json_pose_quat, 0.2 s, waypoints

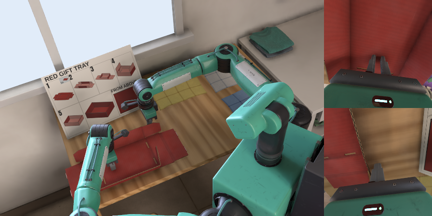R 635 -94 795, 0 0 -100, 88 -48 0, 0. L 635 158 775, 0 0 -100, -88 47 0, 15. Base. Camera -170 663 2040, 47 -50 -72, -79 -61 -9
{"right": {"position": [0.635, -0.094, 0.795], "rotation": [0.002, -0.861, -0.509, 0.001], "gripper": 0.000}, "left": {"position": [0.635, 0.158, 0.775], "rotation": [0.001, -0.513, 0.858, -0.001], "gripper": 0.015}, "base": [0.000, 0.000, 0.000]}

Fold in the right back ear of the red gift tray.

{"right": {"position": [0.633, -0.096, 0.794]}, "left": {"position": [0.635, 0.159, 0.764], "rotation": [-0.001, -0.513, 0.858, 0.000], "gripper": 0.014}}
